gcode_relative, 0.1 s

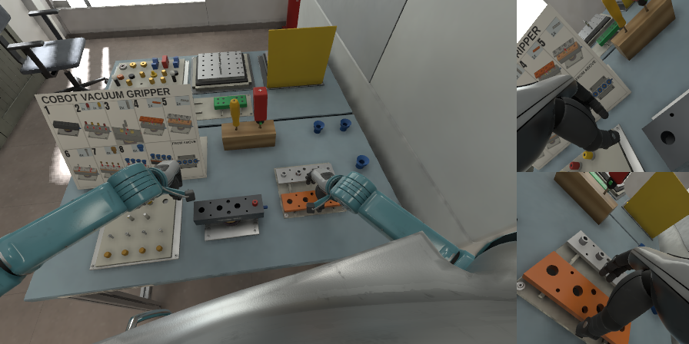R 360 -285 50, 0 0 -100, 98 -18 0, 80, tips 15 -1 125, 24 94 125, 6 94 125. L 454 93 119, 0 0 -100, -98 17 0, 14, tips 15 -26 125, 15 -67 126, 7 -43 74. Base. Head -17 56. Camera 88 -21 673, 53 -17 -83, -30 -96 0

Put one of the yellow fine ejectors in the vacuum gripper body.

T1 G91 G1 X0.0 Y0.0 Z0.0 A0.0 B0.0 C0.0 S80.2
T2 G91 G1 X9.2 Y20.2 Z-5.6 A0.0 B0.0 C0.0 S13.7
